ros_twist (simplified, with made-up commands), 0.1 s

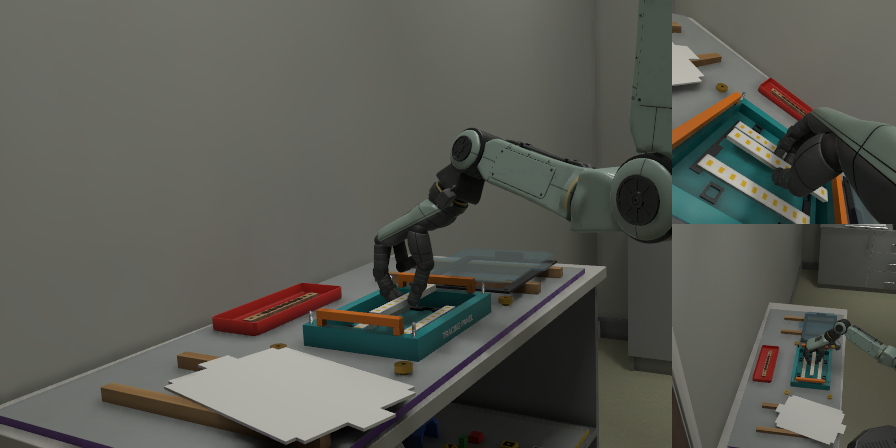R 440 -317 67, 4 1 -100, 93 -36 3, 13, tips 19 40 148, 31 72 150, 8 72 149, -14 51 67. Base. Camera 271 879 370, 22 -96 -15, -97 -22 -6

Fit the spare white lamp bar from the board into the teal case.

twist: {linear: {x: 0.004, y: 0.010, z: -0.010}, angular: {x: 0.00, y: 0.00, z: 0.00}}
gripper: {position: 0.000}
thumb: {thumb_x: 0.000, thumb_y: 0.000, thumb_z: 0.000}
index: {index_x: 0.000, index_y: 0.000, index_z: 0.000}
middle: {middle_x: 0.000, middle_y: 0.000, middle_z: 0.000}
ring: {ring_x: 0.000, ring_y: 0.000, ring_z: 0.000}
cmd_vel: {linear: {x: 0.000, y: 0.000}, angular: {z: 0.00}}
